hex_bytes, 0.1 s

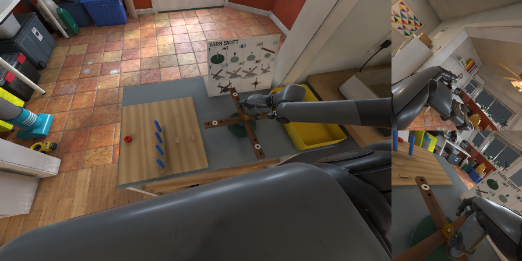R 262 581 415, -1 100 0, -66 -1 75, 29, tips 17 16 108, 27 78 109, 6 44 75, -13 40 67. L -537 5 204, -10 -1 100, 97 24 10, 96, tips 17 13 122, 29 -106 123, 6 -107 125, -18 -107 121. Base. Head -13 62. Camera 697, 0 88 48, 100 0 0

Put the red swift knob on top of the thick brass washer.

8028007F7800800800B2D800800800800800800800800800800800800800800800800800800000800800800800800800800800800800800800800800800800800
